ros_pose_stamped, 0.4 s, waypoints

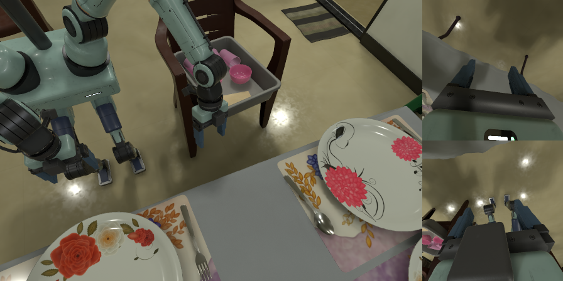R 362 34 754, 0 0 -100, 0 -100 0, 94. L 378 418 711, 25 -7 -97, -25 96 -14, 74. Camera 715 265 1333, -45 21 -87, 38 92 2
right_pose: {position: {x: 0.3621, y: 0.0340, z: 0.7543}, orientation: {x: -1.000, y: 0.000, z: 0.000, w: 0.001}}
right_gripper: {position: 0.0940}
left_pose: {position: {x: 0.3785, y: 0.4184, z: 0.7111}, orientation: {x: -0.136, y: 0.982, z: -0.055, w: 0.120}}
left_gripper: {position: 0.0740}

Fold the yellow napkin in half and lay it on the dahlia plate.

left_pose: {position: {x: 0.4105, y: 0.4729, z: 0.7458}, orientation: {x: -0.297, y: 0.910, z: -0.121, w: 0.263}}
left_gripper: {position: 0.0650}
